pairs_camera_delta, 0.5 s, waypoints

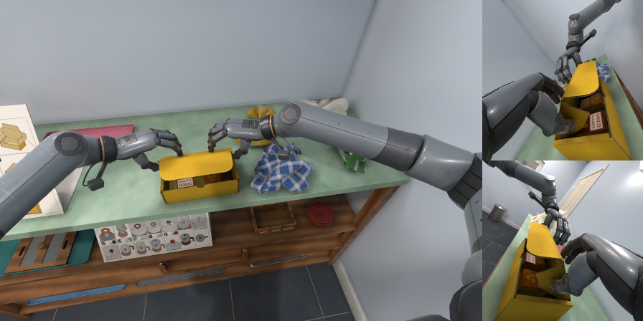R -51 -26 647, -50 53 68, -85 -45 -27, 47, tips 17 15 124, 26 79 125, 6 79 125, -15 79 121. L -199 -4 628, 43 39 82, -73 69 5, 47, tips 17 -15 123, 26 -79 125, 6 -79 125, -15 -79 121. Base. Camera 1396, 0 -68 -73

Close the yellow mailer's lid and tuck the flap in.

R: position x=+1 y=+8 z=+2 rotation rx=+0.0 ry=-3.1 rz=-1.2 grip=-3 thumb thumb_x=-1 thumb_y=+1 thumb_z=+0 index index_x=+0 index_y=-3 index_z=+0 middle middle_x=+0 middle_y=+0 middle_z=-1 ring ring_x=+0 ring_y=+0 ring_z=+0 | L: position x=+1 y=+7 z=+2 rotation rx=+0.7 ry=+3.0 rz=+1.1 grip=-2 thumb thumb_x=+0 thumb_y=-2 thumb_z=+1 index index_x=+0 index_y=+2 index_z=+0 middle middle_x=+0 middle_y=+0 middle_z=+0 ring ring_x=+0 ring_y=+0 ring_z=+0 | base forward=+0 left=+0 turn_left=+0.0
